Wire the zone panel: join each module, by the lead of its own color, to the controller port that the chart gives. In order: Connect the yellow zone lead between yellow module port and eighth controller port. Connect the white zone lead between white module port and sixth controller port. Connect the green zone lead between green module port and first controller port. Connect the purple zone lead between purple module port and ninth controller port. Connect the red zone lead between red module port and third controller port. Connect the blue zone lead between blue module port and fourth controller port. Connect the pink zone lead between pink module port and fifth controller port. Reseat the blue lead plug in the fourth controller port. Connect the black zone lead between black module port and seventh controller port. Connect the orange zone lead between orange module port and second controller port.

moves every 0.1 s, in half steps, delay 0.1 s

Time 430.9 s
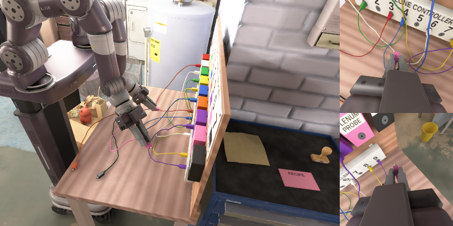C538 R491632375558571460443500418014e438525401 L494659453570571501500501400013e447549458

R552470505500464500500 L585522457498522498500
R558476505500464500500 L589528467498516500500
R562482503500466500500 L588530475500512502500
R568492499500470500500 L582528481500508500500
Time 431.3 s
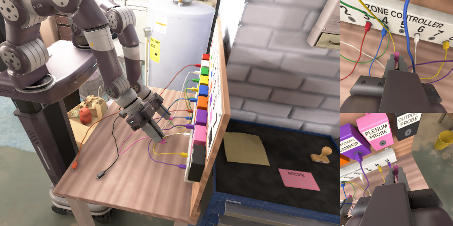C538 R504627375566571476467499406014e437524396 L514665445570571491486501401013e457558462

R572498495502474498500 L572526487498506500500
R562504495502480498500 L558520493
R544504497500486500500 L542514497
R522500500 L520506500
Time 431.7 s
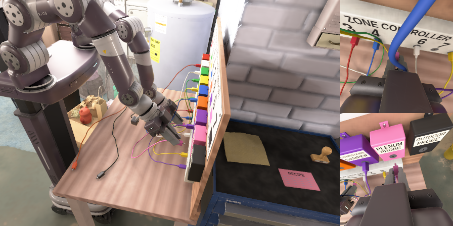C538 R518628374569571487482500402014e442529391 L527670442569571489483501401013e462566464

R504498504500498498500
hold
L498498502
hold
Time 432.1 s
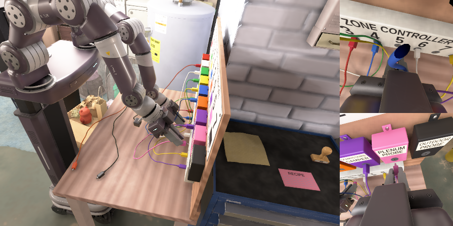C538 R518628374570571488483500401014e442529391 L528671442570571489483500401013e462566464

hold
R500498502 L500498502
R500496504 L500498504
hold
